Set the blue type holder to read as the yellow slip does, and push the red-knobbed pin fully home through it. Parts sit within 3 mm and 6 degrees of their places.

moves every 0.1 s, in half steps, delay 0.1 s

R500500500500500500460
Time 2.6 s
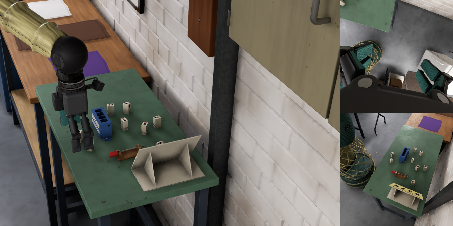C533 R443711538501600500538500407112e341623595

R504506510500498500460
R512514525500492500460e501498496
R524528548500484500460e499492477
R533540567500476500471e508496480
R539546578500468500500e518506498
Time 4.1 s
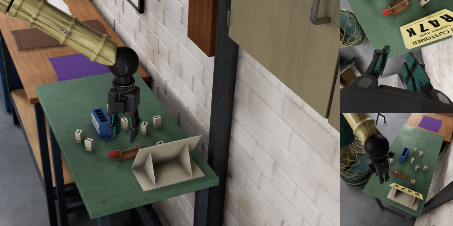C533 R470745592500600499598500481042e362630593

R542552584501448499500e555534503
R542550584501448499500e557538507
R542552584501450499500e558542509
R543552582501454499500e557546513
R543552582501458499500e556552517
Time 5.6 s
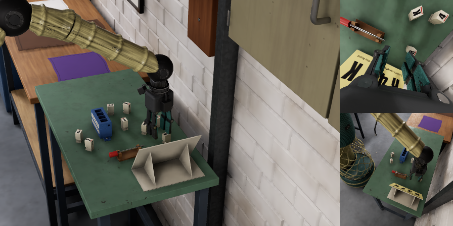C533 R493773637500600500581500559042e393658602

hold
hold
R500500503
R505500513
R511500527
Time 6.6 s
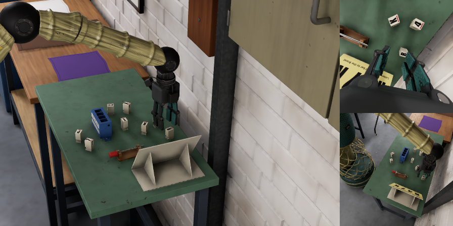C533 R499773652500600500581500559042e396666608

R511500529
R503498514
hold
R500500500
hold
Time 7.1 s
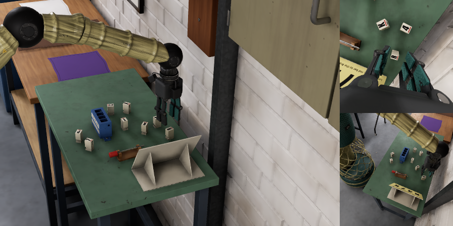C533 R501773658500600500581500559042e398671613

hold
R497510500
R497524500
R496538502
R496544502500498500500
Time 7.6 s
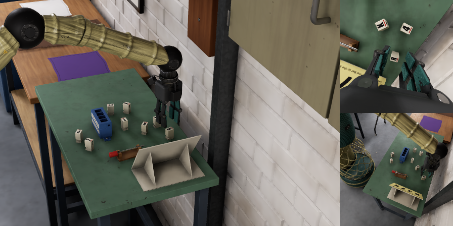C533 R500777658500600500581500559042e398672613

R496536502
R497524500
R500512500
R500504500
hold
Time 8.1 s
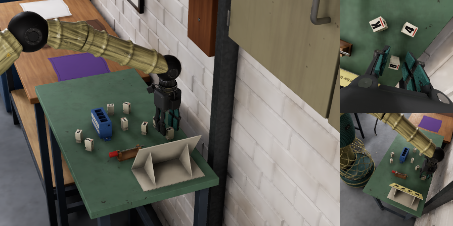C533 R500784658500600500580500559042e400675614

R499500499500500500460
R500500500500500500460
R500498500500500500460
R500498500500500500470
hold
hold
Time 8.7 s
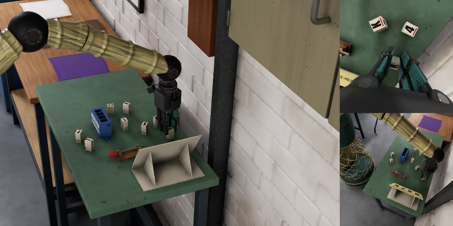C533 R500784658500600500580500559022e400675613

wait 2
R493482502500508500500
R484462502500520500500
R463450507499550499500
R445450511499580499500e430458547
R442460514500590500500e425466556
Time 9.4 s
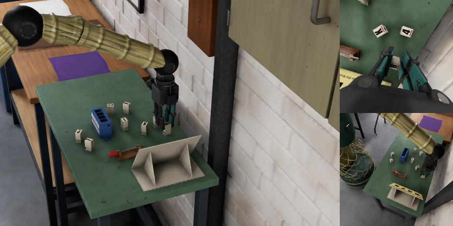C533 R496778659500600500591500542022e395670615

R447470513500588500500e443470534
R452480510499588501500e463466504
R455482507500586500500e473464488
R454482508500586500500e480462478
R454484511500586500500e487464471
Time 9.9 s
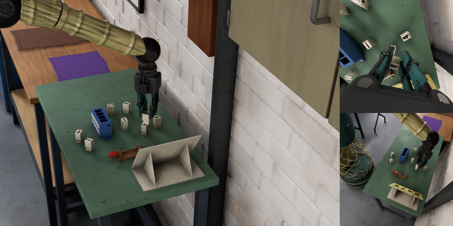C533 R482770662501600500591499459022e380660622

R458484510501586501500e484468479
R458486507501586501500e481470482
R458486510500584500500e481474485
R458488510500584500500e483474483
R455490510500584500500e485474478
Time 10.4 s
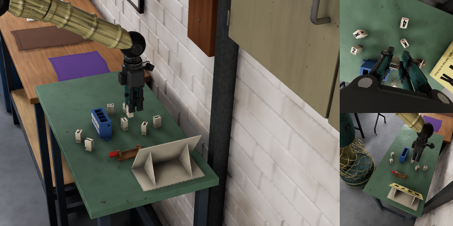C533 R469766665501600500532500405022e374651616

R456488508500582500500e481476482
R454490508501582501500e480476486
R451490511501584501500e477476489
R448492511500584500500e477476486
R442492511500584500500e476476482
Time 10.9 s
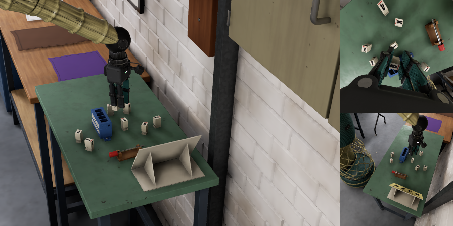C533 R457763667500600500454500411022e368644612

R439496511500578500500e473476488
R434504511500568500500e474478489
R445514511500548500500e491486483
R472526506e519500480
R496526502501504501500e528506482
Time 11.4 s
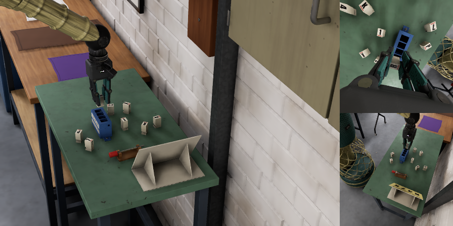C533 R440764670501600500409501458022e362638609

hold
hold
R496496502
hold
hold
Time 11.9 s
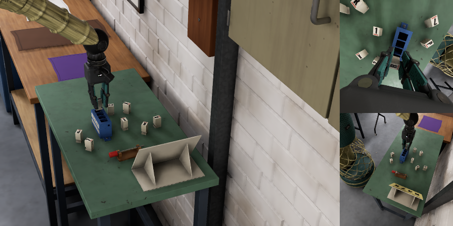C533 R439767671500600500408500460022e365638607

hold
R499502499
R497508497500502500500
R497512497
R499510499
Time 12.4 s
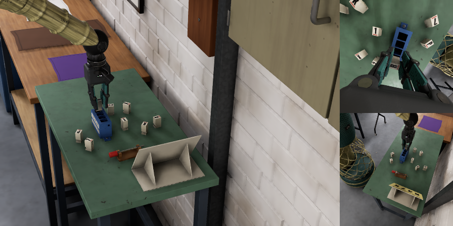C533 R439768670500600500408500461022e365639607

R500508500
R500510500
R499512501
R499510501
R499510501
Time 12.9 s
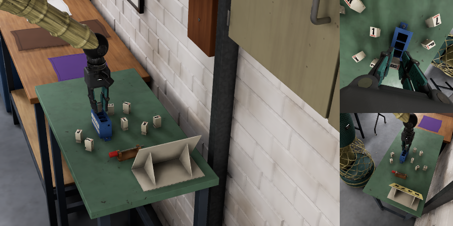C533 R439771670500600500408500461022e366640608

R499512501
R499512501
R499510501
R499506501
R499504501500500500511
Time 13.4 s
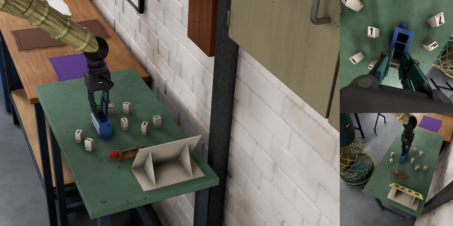C533 R439774670500600500408500461022e367641609

hold
hold
R500500500
hold
hold
R501484501500500500508
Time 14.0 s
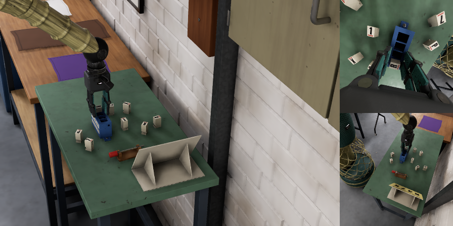C533 R439775670500600500408500461034e367641609

R506468500
R524462504500498500500
R547470506
R572488511500496500500e548528493
R588500512500494500500
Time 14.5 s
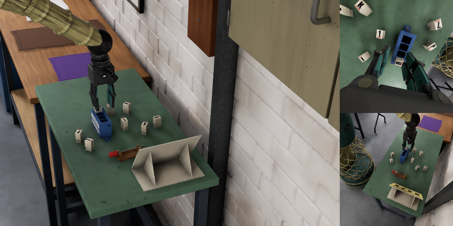C533 R444767671500600500408500460042e368641608

R594510512500494500500
R592516513500494500500
R592520513500494500500
R591522512501494499500
R585524512500494497500
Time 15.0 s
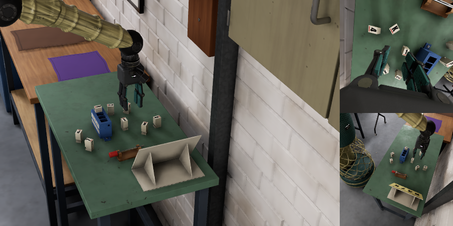C533 R470770674499600500411499455042e386656609

R577522512500496497500
R557518510
R537512505501498499500
R517504502
hold
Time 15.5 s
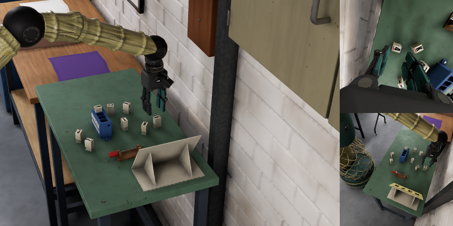C533 R488775677499600500413499452042e398671611

hold
hold
R499516501
R496534502e508512500
R496540502e510514501
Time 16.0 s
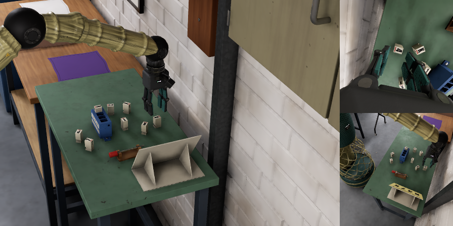C533 R489777677500600500413500451042e399672612

R500534500e507512504
R500518500e503508503
Re500502500
hold
R500498500500500500460
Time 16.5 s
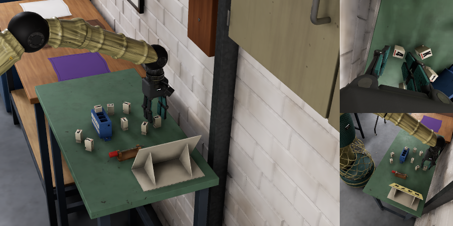C533 R488784677500600500413500451042e400675612

R499500501500500500460
R499500501500500500460
hold
hold
hold
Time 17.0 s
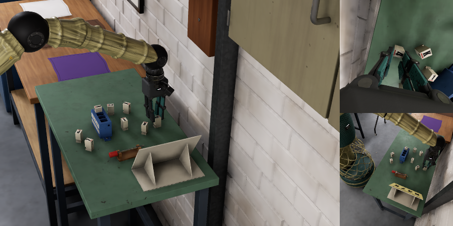C533 R488784677500600500413500451022e400675612

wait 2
R491482497500492500500
R483464495500478500500
R466456490500446500500
R450462486499414501500e493450446
R447468486499402501500e500456439
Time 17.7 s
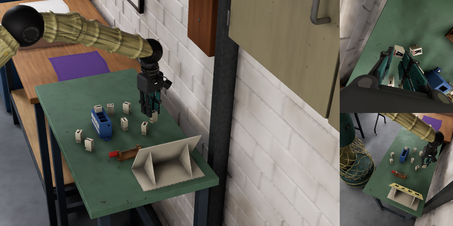C533 R483777675500600500431500427022e398669608

R452474487499400501500e504466438
R454480490499398501500
R457482490500398503500
R457484487500400503500
R459484488499400501500e518492437
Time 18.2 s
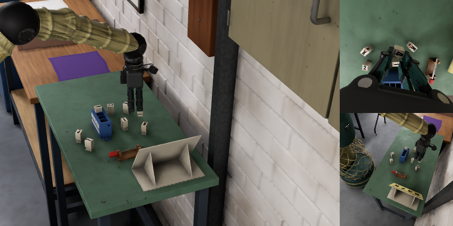C533 R470771672500600500521500402022e399659592

R457482490499400501500
R457484490499400501500
R456486488499400501500
R453486488499400501500e521508440
R449486487500400503500
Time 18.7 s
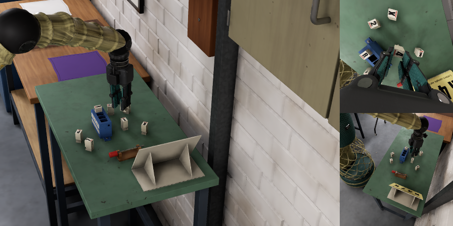C533 R458766669501600499593499463022e403657576

R446486484500402503500
R440488484499416501500
R442492486499436501500e506500459
R462508491499466501500e508506474
R486524495
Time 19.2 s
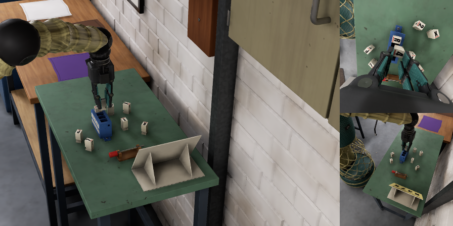C533 R443763665501600500593499537022e406658561

R497520500
R499506501500500500500
hold
hold
hold
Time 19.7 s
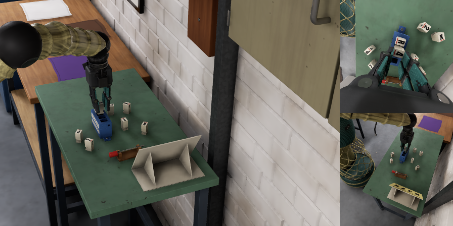C533 R442767664500600499592500539022e407659560

R500502500
R499506499
R499508499
R499510499
R500510500
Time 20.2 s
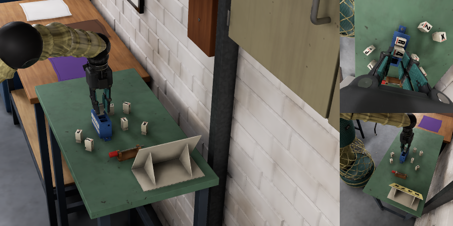C533 R442768664500600499592500539022e407659560

R500510500
R500512500
R499512499
R499510499
R500510500
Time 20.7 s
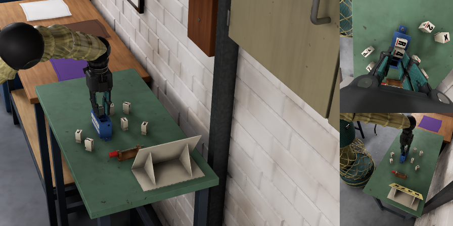C533 R442771664500600500592500539022e408660561

R500510500
R500510500
R500508500
R500504500500500500511
hold
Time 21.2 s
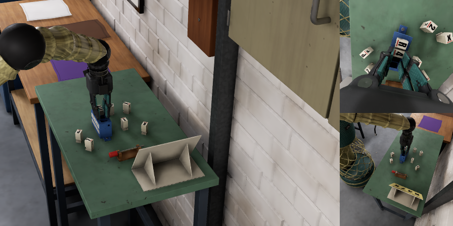C533 R442774664500600500592500539023e409661562

hold
hold
hold
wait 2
R499486499500500500508
R497474494500502500500
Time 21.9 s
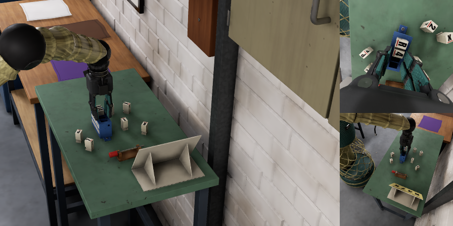C533 R442774664500600500592500539034e409661562

R494476478500512500500
R488490458500528500500e484478465
R483500440500552500500e475468460
R481510427500572500500
R481514430500574500500
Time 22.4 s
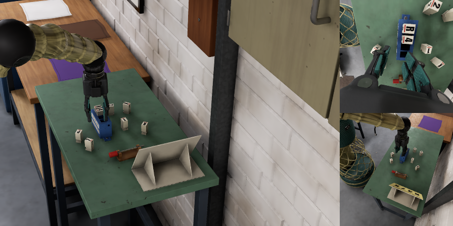C533 R439770653500600500600500509042e404655555

R480518437500568500500
R486520454500548500500
R494518472500526500500
R497510489499510501500
R499504499
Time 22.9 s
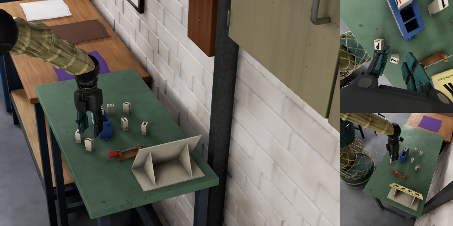C533 R435775640500600500593500464042e396646551

R499500501500500500500
hold
hold
R500516497500502500500
R501532496500504500500e513512510
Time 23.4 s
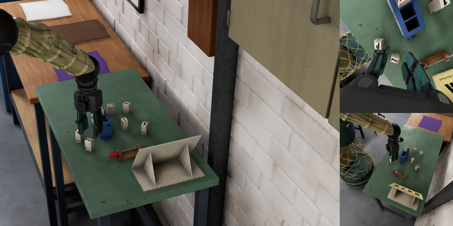C533 R435776640500600500593500463042e396646551

R500536497e514514511
R500532500e512512511
R500520500
hold
hold
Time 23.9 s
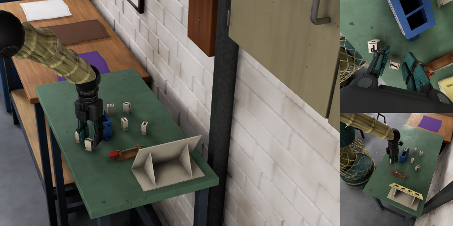C533 R435784640500600500592500462042e399649554

R499498501500500500460
R499498501500500500460
R500500500500500500464
hold
hold
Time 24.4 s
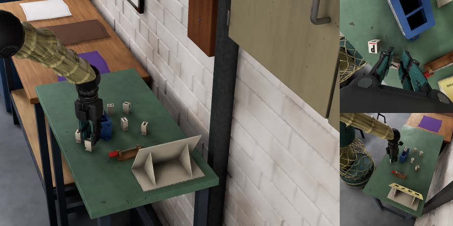C533 R435784640500600500592500462022e399649554

hold
R500480503500512500500
R502460507500528500500
R503452511499558499500
R505456518499588499500e449456548
R506462522500600500500
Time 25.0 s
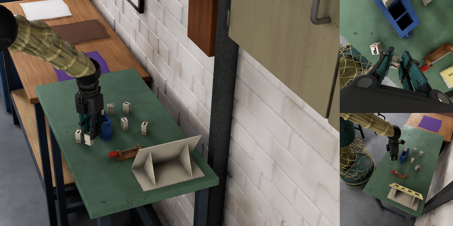C533 R436777641500600500580500440022e393644557

R509466522500602500500
R509470522500602500500
R509474525500600500500e447476573
R511476527500600500500e448482575
R513478527500602500500e447488579
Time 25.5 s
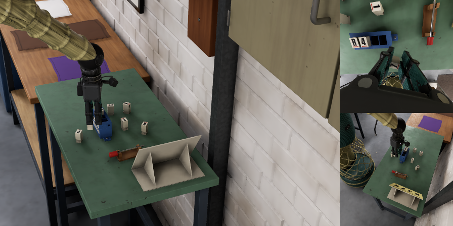C533 R438768647500600500496500400022e378634575

R513478529499602499500e447494582
R514478535499600499500
R515488539501588499500
R517500541501570499500
R511518527500540500500
